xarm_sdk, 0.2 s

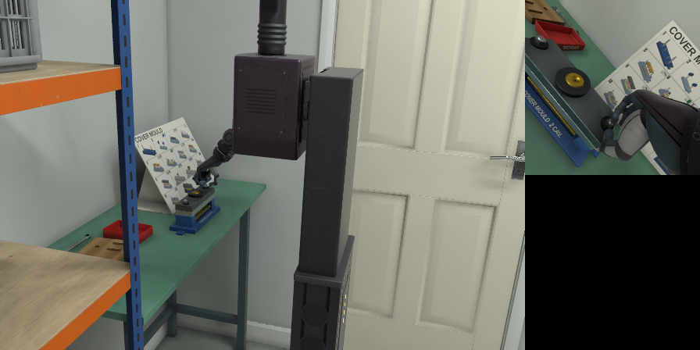R 393 -461 93, -1 -1 -100, 98 20 -1, 10, tips 14 23 90, 15 56 91, 5 36 60, -9 34 53, -18 33 48. Base. Camera -247 1107 663, 25 -92 -30, -96 -28 4
arm.set_servo_cartesian([392.6, -460.7, 92.9, -179.4, 0.4, 101.3])
arm.set_gripper_position(109)
arm.move_thumb(14.2, 23.3, 90.0)
arm.move_index(15.0, 56.0, 91.3)
arm.move_middle(5.4, 36.3, 60.4)
arm.move_ring(-8.7, 33.8, 52.6)
arm.move_little(-18.1, 33.3, 47.7)
base.move(0.0, 0.0, 0.0)

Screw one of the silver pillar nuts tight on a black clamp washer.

arm.set_servo_cartesian([393.6, -458.9, 92.4, -179.4, 0.3, 116.8])
arm.set_gripper_position(111)
arm.move_thumb(14.3, 23.5, 90.7)
arm.move_index(14.0, 56.0, 91.3)
arm.move_middle(5.4, 36.6, 61.9)
arm.move_ring(-8.5, 33.7, 54.0)
arm.move_little(-18.1, 33.6, 48.5)
base.move(0.0, -0.1, 0.0)
